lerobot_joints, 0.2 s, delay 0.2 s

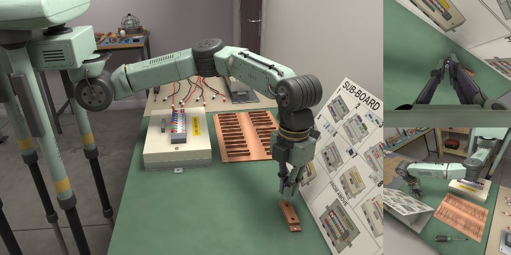R joints -7 102 93 78 -102 -90 77, 733 -321 44, -1 0 -100, 54 -84 0, 9. Torso joints 615. Base. Camera 521 -891 527, -1 88 -47, 100 -2 -6
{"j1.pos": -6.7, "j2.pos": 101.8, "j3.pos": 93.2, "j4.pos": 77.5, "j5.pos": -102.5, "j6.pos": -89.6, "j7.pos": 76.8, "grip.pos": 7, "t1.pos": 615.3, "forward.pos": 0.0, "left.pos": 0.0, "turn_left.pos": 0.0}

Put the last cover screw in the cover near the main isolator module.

{"j1.pos": -21.0, "j2.pos": 108.2, "j3.pos": 90.6, "j4.pos": 95.5, "j5.pos": -108.3, "j6.pos": -88.1, "j7.pos": 36.4, "grip.pos": 0, "t1.pos": 615.8, "forward.pos": -0.2, "left.pos": 0.0, "turn_left.pos": 0.0}
